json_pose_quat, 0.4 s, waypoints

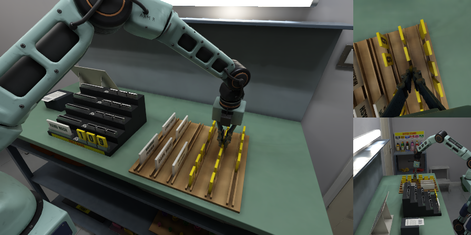R 547 -357 66, 17 -1 -99, -1 -100 1, 7. Base. Camera -7 -391 505, 78 32 -53, 39 -92 1
{"arm": {"position": [0.547, -0.357, 0.066], "rotation": [0.006, 0.996, -0.003, 0.086], "gripper": 0.007}, "base": [0.000, 0.000, 0.000]}

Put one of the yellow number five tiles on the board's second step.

{"arm": {"position": [0.543, -0.341, 0.119], "rotation": [0.008, 0.996, -0.038, 0.082], "gripper": 0.000}}
